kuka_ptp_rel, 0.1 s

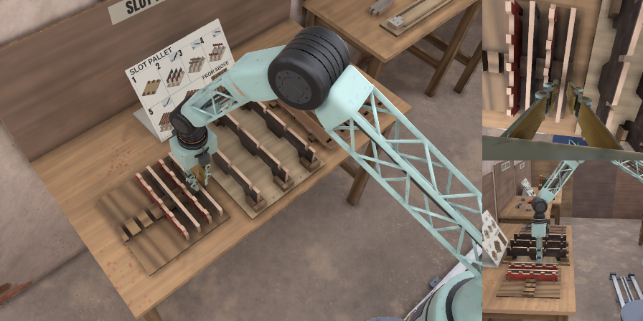R joints -16 56 87 0 37 16, 879 239 888, 0 0 -100, -1 -100 0, 24. Torso joints 221. Base. Camera 185 649 2171, 43 -37 -83, -64 -76 1

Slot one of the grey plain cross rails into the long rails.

PTP_REL {A1 0.03, A2 0.38, A3 -0.15, A4 0.01, A5 -0.20, A6 -0.03}
